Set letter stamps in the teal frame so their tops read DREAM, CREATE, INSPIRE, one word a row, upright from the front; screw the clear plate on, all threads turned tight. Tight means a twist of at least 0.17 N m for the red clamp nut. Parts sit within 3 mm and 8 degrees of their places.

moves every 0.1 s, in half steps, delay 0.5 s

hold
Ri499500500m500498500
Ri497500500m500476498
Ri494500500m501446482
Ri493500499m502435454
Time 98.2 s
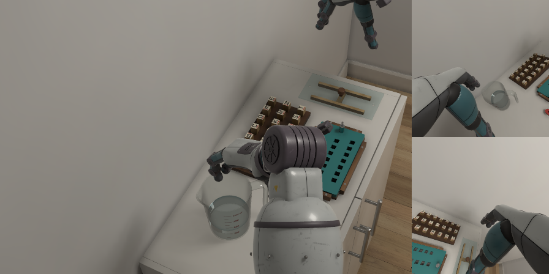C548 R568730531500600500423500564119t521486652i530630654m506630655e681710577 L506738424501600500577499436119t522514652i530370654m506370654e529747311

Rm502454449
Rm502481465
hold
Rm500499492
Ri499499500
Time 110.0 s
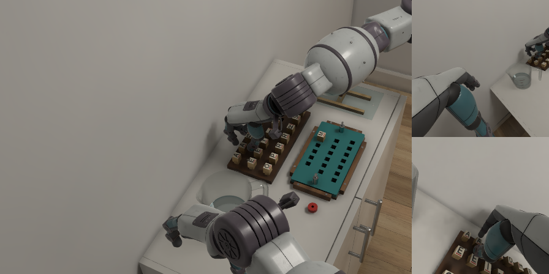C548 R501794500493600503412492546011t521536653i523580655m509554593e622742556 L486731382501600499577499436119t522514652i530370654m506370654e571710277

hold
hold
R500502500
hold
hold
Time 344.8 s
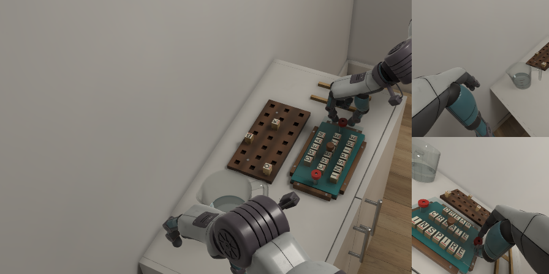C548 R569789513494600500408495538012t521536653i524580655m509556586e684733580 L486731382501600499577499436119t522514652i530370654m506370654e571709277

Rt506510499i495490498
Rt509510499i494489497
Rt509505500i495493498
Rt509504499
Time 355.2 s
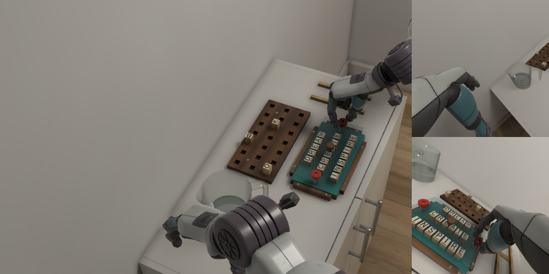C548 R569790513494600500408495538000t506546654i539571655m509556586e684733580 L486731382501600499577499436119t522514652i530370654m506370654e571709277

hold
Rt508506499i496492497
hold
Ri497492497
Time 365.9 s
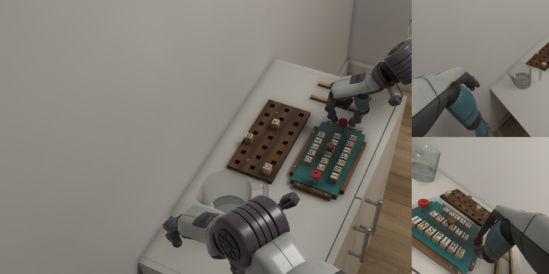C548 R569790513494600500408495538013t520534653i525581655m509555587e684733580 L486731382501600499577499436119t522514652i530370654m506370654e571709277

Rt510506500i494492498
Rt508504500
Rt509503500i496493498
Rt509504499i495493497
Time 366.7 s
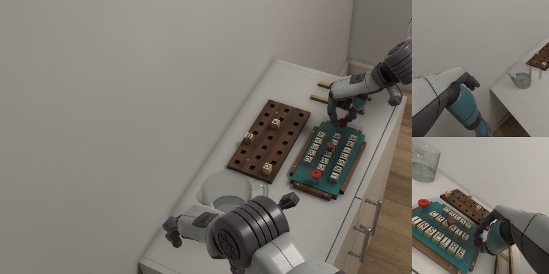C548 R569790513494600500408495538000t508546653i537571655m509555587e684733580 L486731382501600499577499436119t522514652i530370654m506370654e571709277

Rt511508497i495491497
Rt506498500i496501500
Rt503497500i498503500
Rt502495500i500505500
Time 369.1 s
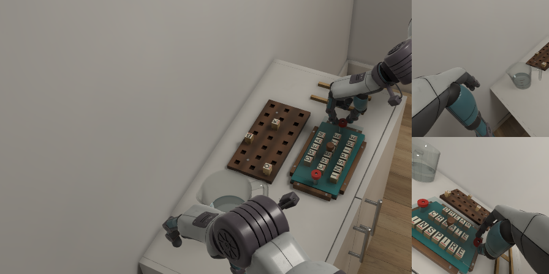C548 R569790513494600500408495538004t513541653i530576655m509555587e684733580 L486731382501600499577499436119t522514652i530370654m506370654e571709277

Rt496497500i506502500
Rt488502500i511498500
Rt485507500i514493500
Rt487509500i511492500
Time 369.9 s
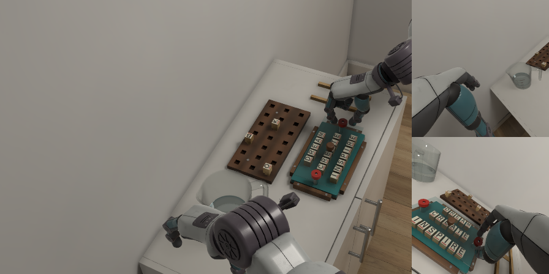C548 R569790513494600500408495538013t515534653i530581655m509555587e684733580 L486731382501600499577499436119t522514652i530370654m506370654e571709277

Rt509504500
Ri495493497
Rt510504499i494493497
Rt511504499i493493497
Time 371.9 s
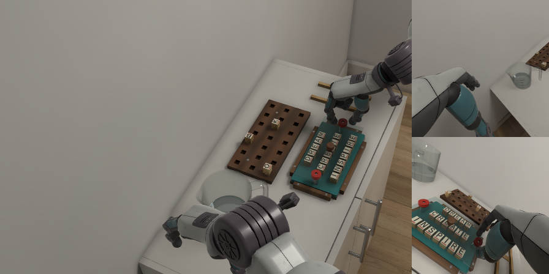C548 R569789513494600500408495538011t511536653i533579655m509555587e684733580 L486731382501600499577499436119t522514652i530370654m506370654e571709277

Rt509504499i495494497
Rt510504499i495494497
Rt511504499i494494497
Rt512504499i493494497
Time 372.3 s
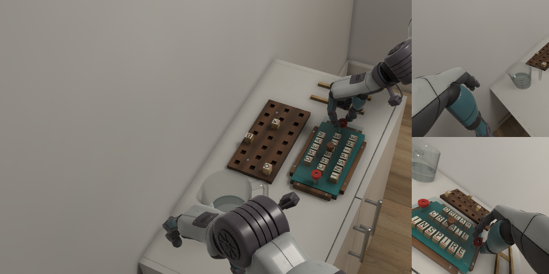C548 R569790513494600500408495538000t507547653i539570655m509555587e684733580 L486731382501600499577499436119t522514652i530370654m506370654e571709277

Rt514504498i493494497
Rt515505498i494493497
Rt516506498i495492497
hold
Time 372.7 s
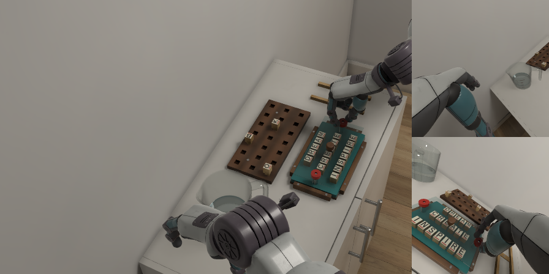C548 R569790513494600500408495538000t508545653i535572655m509555587e684733580 L486731382501600499577499436119t522514652i530370654m506370654e571709277

Rt507495501i498504500
Rt506492501i499507500
Rt504493501i501506500
Rt496498500i507502500
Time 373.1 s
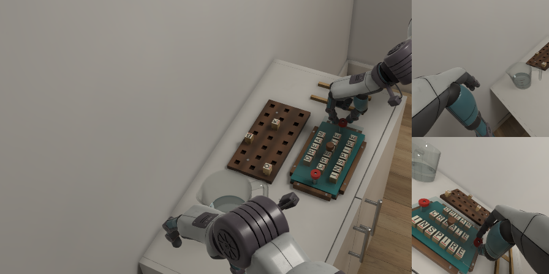C548 R569790513494600500408495538003t512542652i527575655m509555587e684733580 L486731382501600499577499436119t522514652i530370654m506370654e571709277

Rt488503500i512497500
Rt485508500i514492500
Rt489509500i509491500
Rt497509500i502491499
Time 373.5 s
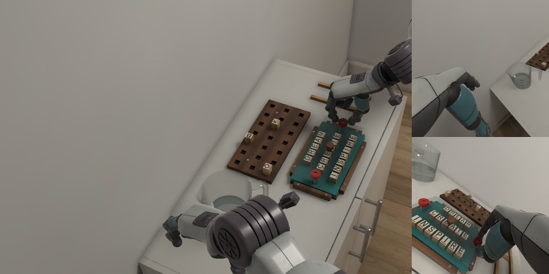C548 R569790513494600500408495538012t519535653i524580655m509555587e684733580 L486731382501600499577499436119t522514652i530370654m506370654e571709277

Rt505510500i496490498
Rt509510499i494490497
Rt509505500i495493498
Rt509504500
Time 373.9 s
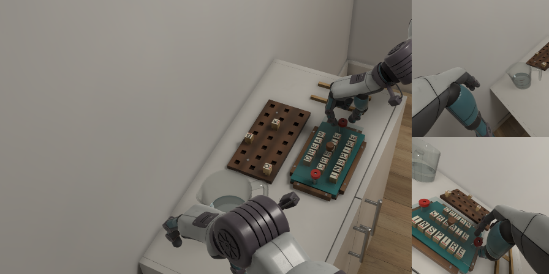C548 R569790513494600500408495538006t506539653i539576655m509555587e684733580 L486731382501600499577499436119t522514652i530370654m506370654e571709277

Rt510504500i496494498
Rt511504499i495494497
Rt512504498i494494497
Rt514504498i493494497
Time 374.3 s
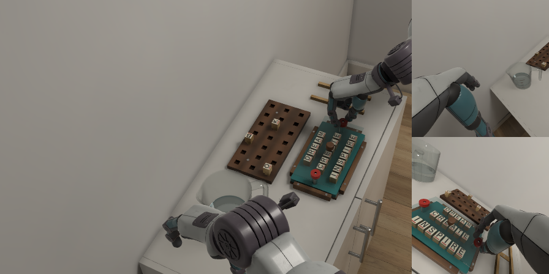C548 R569790513494600500408495538000t506546653i537570655m509555587e684733580 L486731382501600499577499436119t522514652i530370654m506370654e571709277

Rt514505498i493494497
Rt515506498i494493497
Rt515507499i496492497
Rt510506499i499492498
Rt507500500i499499499
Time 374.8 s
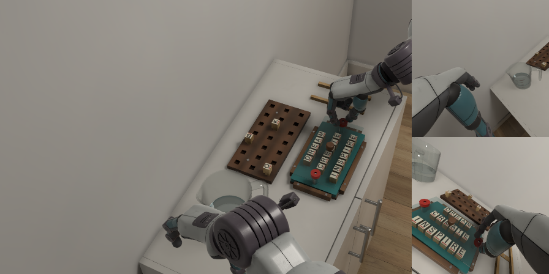C548 R569790513494600500408495538000t508544652i534572655m509555587e684733580 L486731382501600499577499436119t522514652i530370654m506370654e571709277

Rt506493501i499505500
Rt506492501i499506500
hold
hold
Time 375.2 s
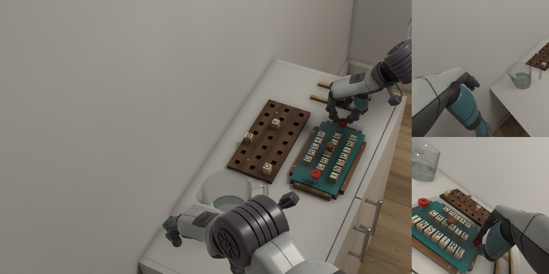C548 R569790514494600500408495538003t514541652i525575655m509555587e684733581 L486731382501600499577499436119t522514652i530370654m506370654e571709277

hold
hold
Rm500500501
Rt501500500i500501500m500499505
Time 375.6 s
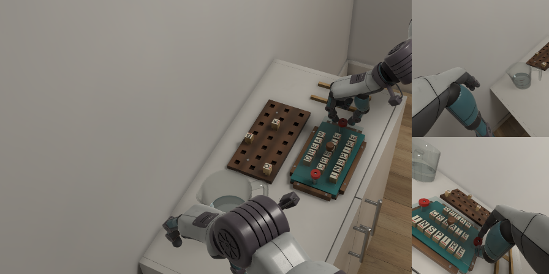C548 R569790513494600500408495538012t520535653i524580655m509555587e684733580 L486731382501600499577499436119t522514652i530370654m506370654e571709277

hold
Rm499501501
Rt500495501i500506501m499501504
Rt500485503i501517503m498505527
Rt500469502i504530502m498531553
Rt499462499i506531500m501561555
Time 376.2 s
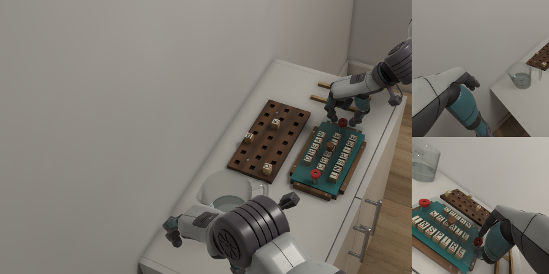C548 R569790513494600500408495538015t521533653i523582655m509555589e684733580 L486731382501600499577499436119t522514652i530370654m506370654e571709277

Rt500470497i508522498m502560532
Rt501483496i507517496m502538508
Rt501491497i504510497m501520499
Rt500495499m500511500
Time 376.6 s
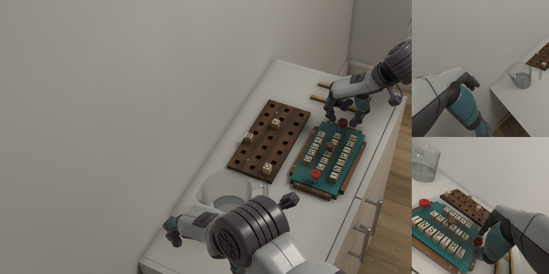C548 R569789513494600500408495538023t521529654i524590656m507555600e684733580 L486731382501600499577499436119t522514652i530370654m506370654e571709277

Rt500498500
Rm500502500
hold
Rt500502501i500495501m500498500
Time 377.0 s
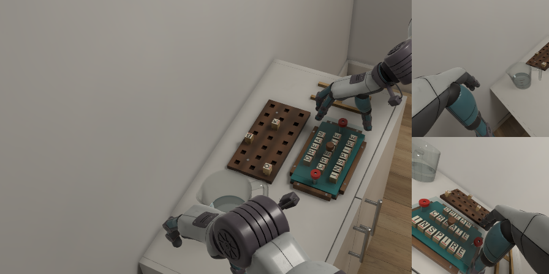C548 R569790513494600500408495538111t521491653i532624655m509619655e684733580 L486731382501600499577499436119t522514652i530370654m506370654e571709277

R498496499499500497500t500505501i500491501m500495500
R499492497499502495500t500508501i500489501m500492500
R498492499t500510501i500490500m500490500
R498496499t500511501i500490500m500490500
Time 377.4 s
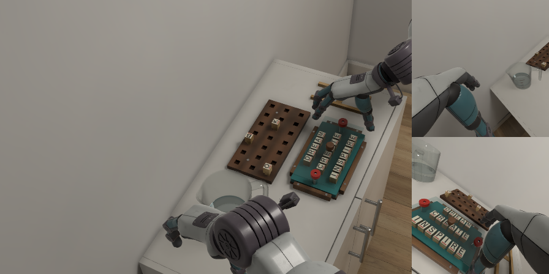C548 R569790513494600500408495538119t521486652i534630653m509630655e684733580 L486731382501600499577499436119t522514652i530370654m506370654e571709277

Rt500508500i500490500m500489500
Ri500490500m500489500
Rt500502498i500490500m500489500
Rt500505500i500490500m500490500
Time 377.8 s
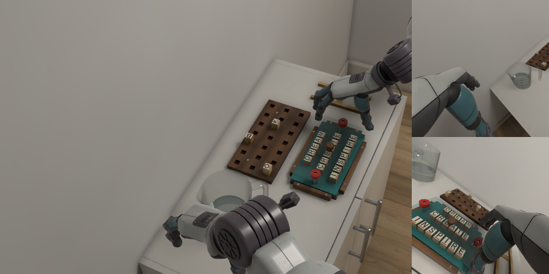C548 R569789513496600500408497539112t521490653i534620655m509625654e683732580 L486731382501600499577499436119t522514652i530370654m506370654e571709277

Rt500509500i500489500m500490500
Rt500511500i500489500m500489500
Rt500511500i500489500m500489500
Rt500511500i500495500m500489500
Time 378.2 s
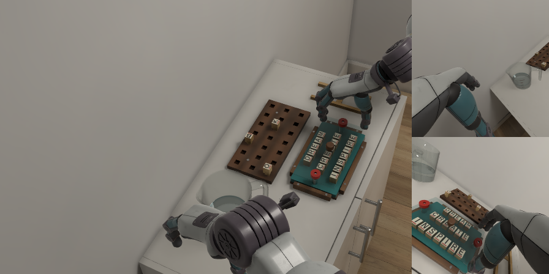C548 R569788512497600500408497539086t522502654i534607655m509611654e682732580 L486731382501600499577499436119t522514652i530370654m506370654e571709277

Rt500511500i500495500m500495500
Rt500511500i500496500m500495500
Rt500511500m500496500
Rt500501500i500498500m500498500
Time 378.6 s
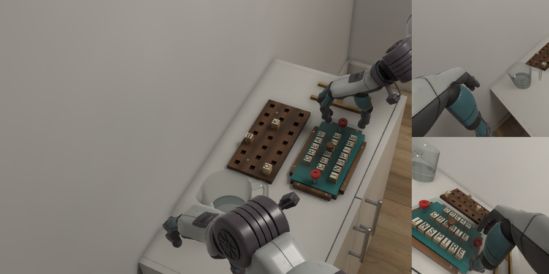C548 R569788512497600500408497539064t522511653i534593655m509597655e682732580 L486731382501600499577499436119t522514652i530370654m506370654e571709277

Rt500503499i500497499m500495499
R500502500t500501500i500500499m500499500
R500504500t500501500i500501500
R500504500t500504500i500499501m500499500
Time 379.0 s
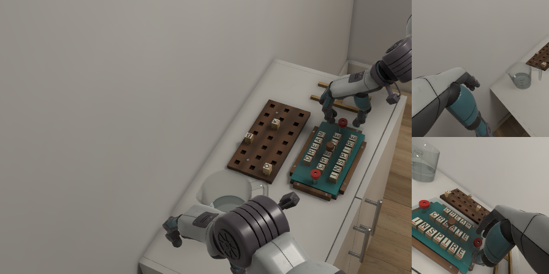C548 R569788512497600500408497539042t522524653i534585655m509587655e682732580 L486731382501600499577499436119t522514652i530370654m506370654e571709277

R500504500t500502500i500500501m500501500
R500504500t500502500m500499500
R500504500i500501500m500501500
R500504500
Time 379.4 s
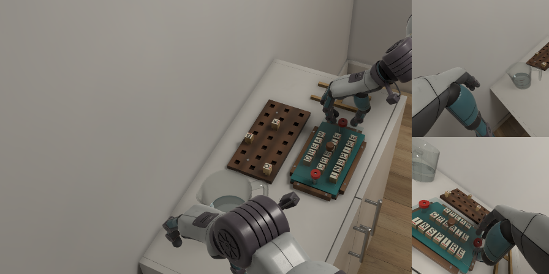C548 R569788512497600500408497539033t522529653i534582654m509583654e682732580 L486731382501600499577499436119t522514652i530370654m506370654e571709277

R500504500
R500504500
R500500500t499500500
hold
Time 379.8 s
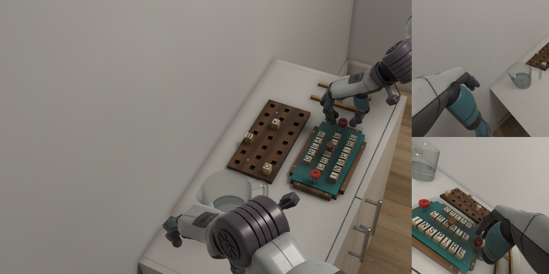C548 R569789513497600500408497539031t522532653i534583655m509583654e682733580 L486731382501600499577499436119t522514652i530370654m506370654e571709277

hold
hold
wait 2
R500502500t500501500i500497500m500499500
R498504499t500505500i500494500m500495500
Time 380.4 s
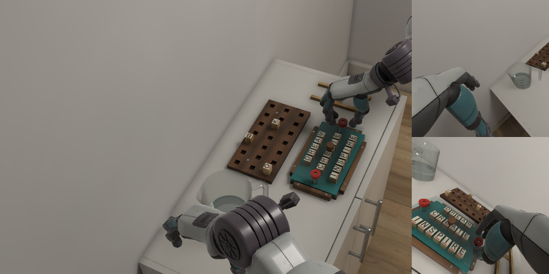C548 R569790513497600500408497539031t521532653i534583655m509584654e682733580 L486731382501600499577499436119t522514652i530370654m506370654e571709277

Ri500494500
Ri500494500m500495500
Rt500504500i500494500m500495500
Rt500505500i500494500m500495500
Rm500495500
Rt500501500i500499499m500495500
Rt501503500i500496499m501500500
